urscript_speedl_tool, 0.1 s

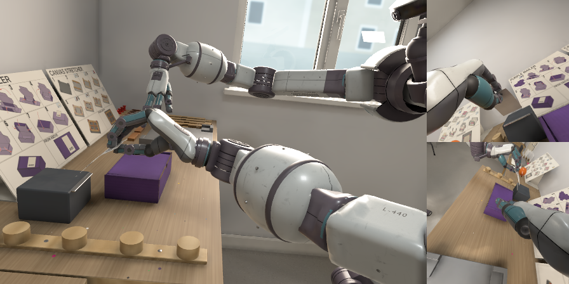R -157 247 1079, 11 99 12, -17 14 -98, 35, tips 73 128 92, 38 177 120, 6 189 126. L -185 217 651, -90 44 1, 44 90 0, 0, tips 22 -50 152, 30 -65 154, 6 -66 154. Base. Camera 1227, 3 28 96, 99 -10 0

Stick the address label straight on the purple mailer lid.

speedl(in_tool([0.000, 0.000, 0.000, 0.00, 0.00, 0.00]), a=5) # right
rq_move(180) # right
set_thumb([0.000, 0.000, 0.000]) # right
set_index([0.000, 0.000, 0.000]) # right
set_middle([0.000, 0.000, 0.000]) # right
speedl(in_tool([0.000, 0.000, 0.000, 0.00, 0.00, 0.00]), a=5) # left
rq_move(254) # left
set_thumb([0.000, -0.010, -0.010]) # left
set_index([0.003, 0.010, 0.000]) # left
set_middle([0.000, 0.000, 0.000]) # left
set_base([0.000, 0.000, 0.00])
